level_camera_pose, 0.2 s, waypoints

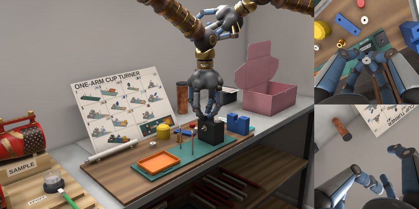R 196 126 1225, -66 58 47, -47 -82 34, 18, tips 0 34 121, 71 16 184, 0 72 179, -77 0 179. L 164 390 1019, 0 100 0, 62 0 78, 19, tips 0 19 178, 19 0 177, 0 -20 177, -20 0 178. Base. Camera 515, -2 32 95, 100 5 0
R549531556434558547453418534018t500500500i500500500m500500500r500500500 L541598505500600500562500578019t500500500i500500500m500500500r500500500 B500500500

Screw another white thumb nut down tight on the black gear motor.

Ri500499500r500499500 L541597505499600500562501579004t500495497i494500497m500506497r507500496
